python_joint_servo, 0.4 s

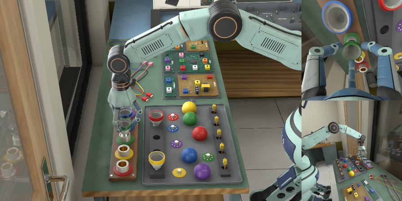R joints 1 48 60 0 62 -129, 630 -9 93, 1 0 -100, -62 78 0, 54, tips 0 -35 146, 30 18 146, -30 18 147. Torso joints 256. Base. Camera 504 1289 1061, 2 -83 -56, -100 0 -3
arm.servo_j([0.013, 0.843, 1.055, 0.002, 1.084, -2.257])
arm.gripper.move(0.054)
arm.move_thumb(0.000, -0.035, 0.146)
arm.move_index(0.030, 0.018, 0.146)
arm.move_middle(-0.030, 0.018, 0.147)
torso.move(0.256)
base.move(0.000, 0.000, 0.000)

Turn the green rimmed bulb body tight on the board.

arm.servo_j([0.013, 0.843, 1.055, 0.000, 1.084, -2.055])
arm.gripper.move(0.034)
arm.move_thumb(0.000, -0.030, 0.146)
arm.move_index(0.028, 0.016, 0.147)
arm.move_middle(-0.027, 0.016, 0.147)
